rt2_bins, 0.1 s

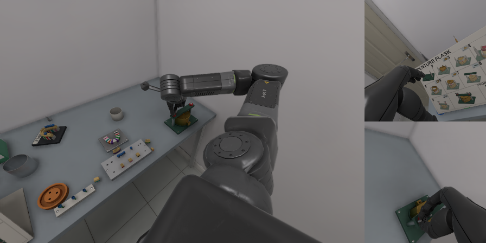R 339 -497 875, 0 0 -100, 29 -96 0, 5, tips 10 34 124, 22 47 122, 7 61 127, -10 43 56, -22 42 51. L 396 362 1065, 34 0 -94, -94 0 -34, 96, tips 15 12 123, 21 -106 124, 4 -106 125, -13 -107 122, -28 -104 102. Base. Head -60 43. Camera 81 -71 1318, 30 -63 -71, -86 -50 9

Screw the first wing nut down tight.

0 128 128 128 128 128 128 235 129 127 127 128 130 128 128 129 127 128 128 128 128 128 128 128 128 128 128 128 128 0 128 128 128 128 128 128 128 128 128 128 128 128 128 128 128 128 128 128 128 128
